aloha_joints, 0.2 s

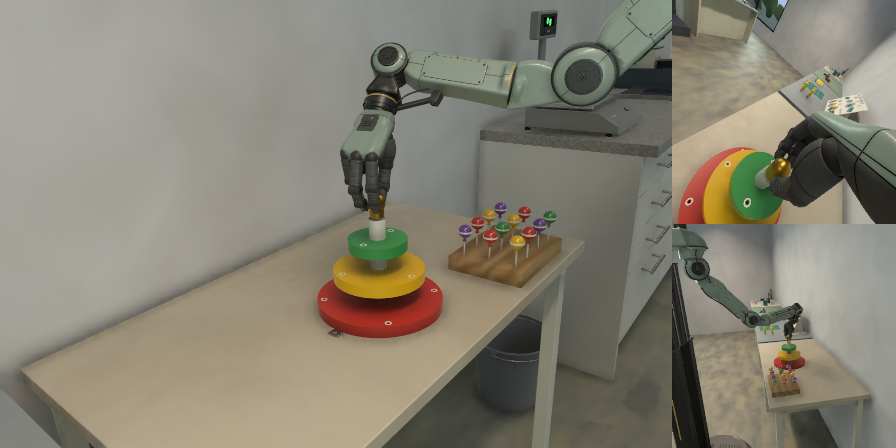R joints -32 36 64 36 -93 -77, 538 425 223, 0 -1 -100, -38 93 -1, 25, tips 20 33 149, 32 78 150, 7 76 149, -13 52 67. Torso joints 823. Camera -224 1068 547, 76 -55 -35, -60 -80 -6
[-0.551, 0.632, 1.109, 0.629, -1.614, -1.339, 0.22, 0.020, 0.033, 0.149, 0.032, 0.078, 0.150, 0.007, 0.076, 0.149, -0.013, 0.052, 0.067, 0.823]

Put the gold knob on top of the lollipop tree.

[-0.560, 0.520, 1.299, 0.562, -1.495, -1.036, 0.09, 0.021, 0.051, 0.144, 0.029, 0.067, 0.147, 0.007, 0.071, 0.147, -0.013, 0.052, 0.067, 0.823]
